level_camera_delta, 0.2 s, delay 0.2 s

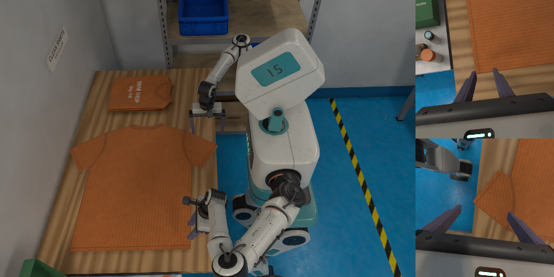R -25 1183 1048, 0 100 0, -100 0 -1, 128. L -90 1217 558, -37 93 0, -1 0 100, 46. Base. Camera 2071, -2 76 64, 100 2 0

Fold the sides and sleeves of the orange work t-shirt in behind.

R499518499500500500460 L495512500500500500500 B500500500
